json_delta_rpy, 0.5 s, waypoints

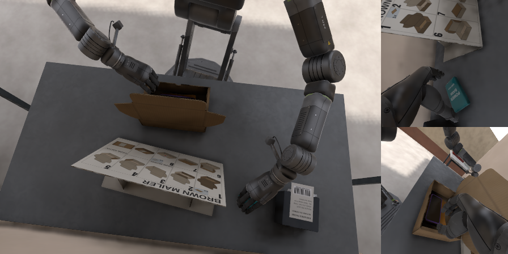R 360 -101 913, 0 14 -99, 1 99 14, 30, tips 15 25 124, 21 69 126, 4 70 126, -13 70 122, -28 72 109. L 612 382 835, 28 23 -93, -66 75 -1, 96, tips 15 12 123, 21 -106 124, 4 -106 126, -13 -107 122, -28 -105 102. Base. Camera 696 165 1655, -29 -8 -95, -32 95 1

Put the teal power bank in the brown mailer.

{"right": {"position": {"x": 0.1, "y": -0.2, "z": -0.1}, "thumb": {"thumb_x": -0.4, "thumb_y": -0.5, "thumb_z": 0.4}, "index": {"index_x": -0.1, "index_y": -0.6, "index_z": 0.1}, "middle": {"middle_x": 0.0, "middle_y": 0.2, "middle_z": 0.1}, "ring": {"ring_x": 0.0, "ring_y": -0.2, "ring_z": 0.0}, "little": {"little_x": 0.1, "little_y": -0.2, "little_z": 0.0}}, "left": {"position": {"x": 0.9, "y": -0.4, "z": -39.1}, "rotation": {"roll": 0.0, "pitch": 0.0, "yaw": 0.5}, "thumb": {"thumb_x": 0.0, "thumb_y": 0.2, "thumb_z": 0.3}, "index": {"index_x": -0.1, "index_y": 0.3, "index_z": 0.5}, "middle": {"middle_x": 0.1, "middle_y": 0.0, "middle_z": 0.0}, "ring": {"ring_x": 0.0, "ring_y": -0.2, "ring_z": 0.0}, "little": {"little_x": 0.0, "little_y": -0.2, "little_z": 0.1}}, "base": {"forward": 0.1, "left": -0.2, "turn_left": 0.0}}
